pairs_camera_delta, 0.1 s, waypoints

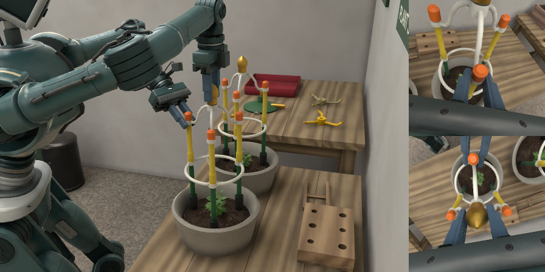R 19 -107 1023, 3 91 42, 44 -39 81, 33. L -45 -38 1106, 56 77 -31, -74 30 -59, 21. Base. Camera 776, -4 -91 -42

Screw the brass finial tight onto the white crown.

R: position x=+0 y=+1 z=+0 rotation rx=+0.8 ry=+36.9 rz=+16.7 grip=-31 | L: position x=+0 y=+0 z=+0 rotation rx=-0.1 ry=-0.8 rz=-0.4 grip=-21 | base forward=+0 left=+0 turn_left=+0.0
